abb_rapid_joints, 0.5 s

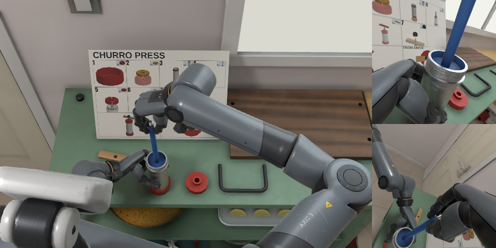R joints 73 49 -66 116 92 -56 -11, 472 62 319, 0 0 -100, 1 100 0, 4, tips 17 36 123, 24 58 124, 6 55 125, -13 42 57. L joints -11 24 -29 109 38 -30 38, 471 53 76, 4 -78 -62, -100 -5 0, 48, tips 17 -14 123, 26 -77 125, 6 -80 125, -14 -43 56. Torso joints 778. Base. Camera -59 -193 1223, 52 17 -84, 31 -95 0
T_ROB_R: MoveAbsJ [72.6,49.2,-66.3,116.1,92.3,-55.9,-11.0], vmax, fine, tool0;
T_ROB_R: g_MoveTo 4.1;
T_ROB_R: Set_thumb [16.9,36.0,123.3];
T_ROB_R: Set_index [24.5,57.8,124.3];
T_ROB_R: Set_middle [5.6,55.4,124.5];
T_ROB_R: Set_ring [-13.5,42.0,57.0];
T_ROB_L: MoveAbsJ [-11.3,23.9,-29.3,109.1,38.3,-29.5,37.6], vmax, fine, tool0;
T_ROB_L: g_MoveTo 47.9;
T_ROB_L: Set_thumb [16.6,-14.0,123.4];
T_ROB_L: Set_index [26.2,-76.6,124.5];
T_ROB_L: Set_middle [5.6,-80.3,124.5];
T_ROB_L: Set_ring [-13.6,-42.8,56.2];
Set_torso [778.3];
Set_base [0.0,0.0,0.0];

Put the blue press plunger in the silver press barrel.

T_ROB_R: MoveAbsJ [65.9,46.0,-72.1,113.2,83.8,-50.1,-13.2], vmax, fine, tool0;
T_ROB_R: g_MoveTo 0.0;
T_ROB_R: Set_thumb [18.7,50.9,118.2];
T_ROB_R: Set_index [23.5,50.9,122.1];
T_ROB_R: Set_middle [5.6,48.2,121.3];
T_ROB_R: Set_ring [-13.2,41.3,57.7];
T_ROB_L: MoveAbsJ [-11.3,23.9,-29.3,109.2,38.4,-29.6,37.6], vmax, fine, tool0;
T_ROB_L: g_MoveTo 33.3;
T_ROB_L: Set_thumb [19.6,-41.0,118.4];
T_ROB_L: Set_index [25.3,-63.3,122.3];
T_ROB_L: Set_middle [5.6,-64.9,120.7];
T_ROB_L: Set_ring [-13.3,-42.1,56.8];
